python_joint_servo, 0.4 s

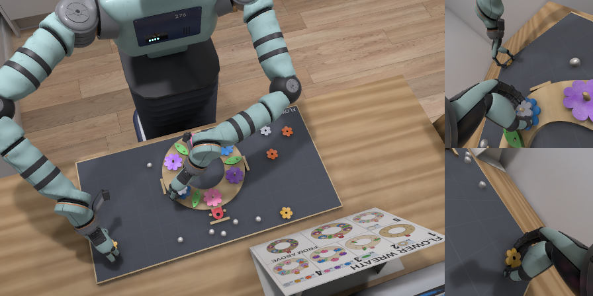R joints 84 69 -103 86 78 -25 45, 596 -319 28, 0 0 -100, 97 26 0, 39, tips 12 12 105, 20 64 105, 5 64 105. L joints 71 24 -65 88 73 -65 35, 495 -85 46, 0 0 -100, -50 86 0, 29, tips 13 -18 105, 20 -59 106, 5 -59 105. Torso joints 228. Base. Camera 848 -120 1128, -38 17 -91, 30 95 5
right.servo_j([1.470, 1.211, -1.806, 1.503, 1.357, -0.436, 0.777])
right.gripper.move(0.039)
right.move_thumb(0.012, 0.012, 0.105)
right.move_index(0.020, 0.064, 0.105)
right.move_middle(0.005, 0.064, 0.105)
left.servo_j([1.232, 0.424, -1.140, 1.540, 1.274, -1.133, 0.606])
left.gripper.move(0.029)
left.move_thumb(0.013, -0.018, 0.105)
left.move_index(0.020, -0.059, 0.106)
left.move_middle(0.005, -0.059, 0.105)
torso.move(0.228)
base.move(0.000, 0.000, 0.000)

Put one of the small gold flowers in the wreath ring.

right.servo_j([1.470, 1.208, -1.808, 1.497, 1.369, -0.432, 0.764])
right.gripper.move(0.017)
right.move_thumb(0.012, 0.018, 0.105)
right.move_index(0.020, 0.056, 0.105)
right.move_middle(0.005, 0.057, 0.105)
left.servo_j([1.232, 0.424, -1.140, 1.538, 1.275, -1.133, 0.605])
left.gripper.move(0.037)
left.move_thumb(0.013, -0.012, 0.105)
left.move_index(0.020, -0.065, 0.106)
left.move_middle(0.005, -0.065, 0.105)
